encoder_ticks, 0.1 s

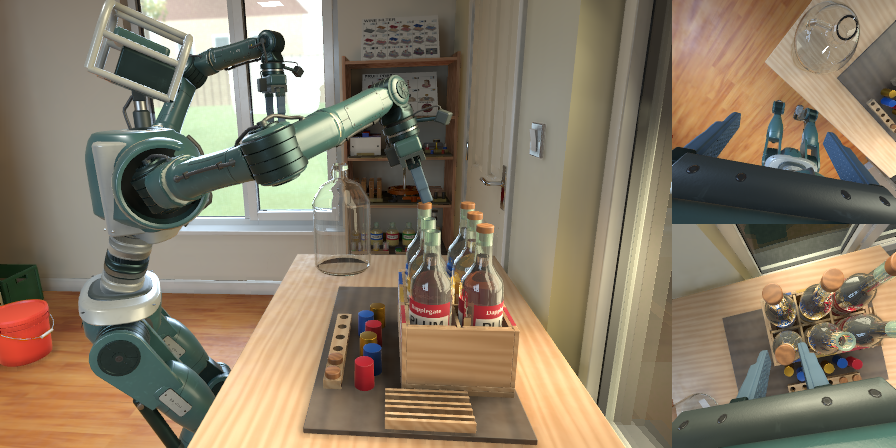R joints 116 59 -98 86 -95 94 54, 537 -403 320, 30 -17 -94, -48 -88 0, 37. L joints 154 29 -121 88 -38 99 -132, 388 151 460, 0 0 -100, 0 -100 0, 110. Torso joints 383. Base. Camera 30 -1167 509, 36 89 -26, 92 -38 -3
3365,2720,937,3028,971,3114,2659,37,3795,2375,672,3054,1619,3177,551,110,383,0,0,2048

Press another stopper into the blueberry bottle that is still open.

3361,2722,936,3031,970,3110,2661,37,3795,2375,672,3054,1619,3177,551,110,383,0,0,2048
